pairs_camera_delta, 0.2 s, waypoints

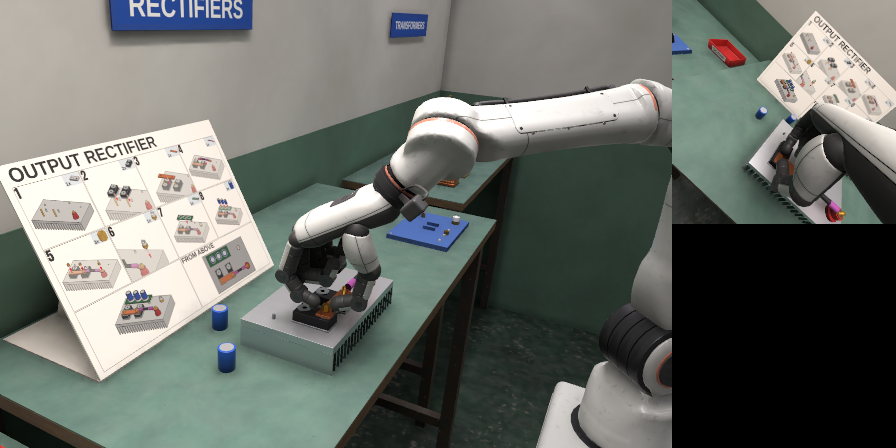R -15 121 806, -5 93 37, -96 -15 23, 3, tips 24 49 155, 25 85 157, 9 62 103, -14 57 91, -30 57 83. Base. Camera 476, 6 -93 -36

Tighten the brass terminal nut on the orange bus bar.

position x=+0 y=+0 z=+0 rotation rx=+0.3 ry=-11.6 rz=-4.0 thumb thumb_x=-1 thumb_y=+1 thumb_z=+0 index index_x=+0 index_y=-1 index_z=+0 middle middle_x=+0 middle_y=+0 middle_z=+2 ring ring_x=+0 ring_y=+0 ring_z=+2 little little_x=+0 little_y=-1 little_z=+1 | base forward=+0 left=+0 turn_left=+0.0
